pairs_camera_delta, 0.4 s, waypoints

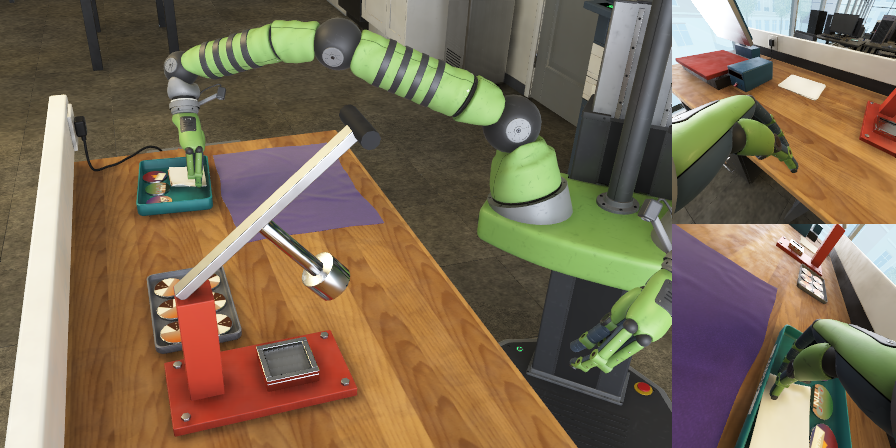R -315 -101 1569, -1 83 56, 16 55 -82, 7, tips 15 23 147, 16 55 143, 6 33 81. L 324 168 907, -53 58 62, 39 -48 79, 6, tips 17 -26 146, 15 -61 144, 6 -34 83. Camera 1634, 0 -85 -52

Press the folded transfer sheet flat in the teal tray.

R: position x=+2 y=+6 z=-2 rotation rx=-0.4 ry=+0.4 rz=-0.2 grip=-3 thumb thumb_x=-1 thumb_y=+3 thumb_z=+0 index index_x=-1 index_y=+1 index_z=+1 middle middle_x=+0 middle_y=+0 middle_z=+0 | L: position x=+0 y=+0 z=+0 rotation rx=+0.2 ry=+0.4 rz=+0.2 grip=-1 thumb thumb_x=-2 thumb_y=+6 thumb_z=-1 index index_x=+0 index_y=+0 index_z=+0 middle middle_x=+0 middle_y=+0 middle_z=-1
